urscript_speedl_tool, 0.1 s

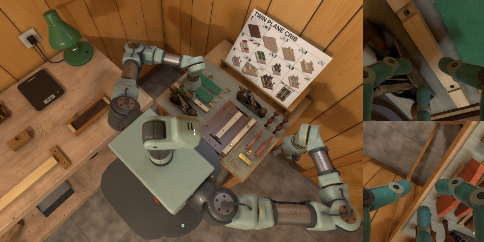R 468 1038 278, 0 100 0, -71 0 70, 34, tips 0 -25 147, 22 12 147, -22 13 146. L 43 1091 613, -8 99 -8, 70 11 71, 36, tips 0 29 146, 21 -12 145, -21 -12 145. Base. Camera 1153, 0 92 39, 100 0 0

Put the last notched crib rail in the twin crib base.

speedl(in_tool([0.000, 0.000, 0.000, 0.00, 0.00, 0.00]), a=5) # right
rq_move(193) # right
set_thumb([0.000, 0.000, 0.000]) # right
set_index([0.000, 0.000, 0.000]) # right
set_middle([0.000, 0.000, 0.000]) # right
speedl(in_tool([-0.005, 0.029, 0.089, 0.00, -0.01, -0.09]), a=5) # left
rq_move(182) # left
set_thumb([0.000, 0.049, 0.018]) # left
set_index([0.076, -0.043, 0.028]) # left
set_middle([-0.080, -0.043, 0.028]) # left
set_base([0.000, 0.000, 0.00])
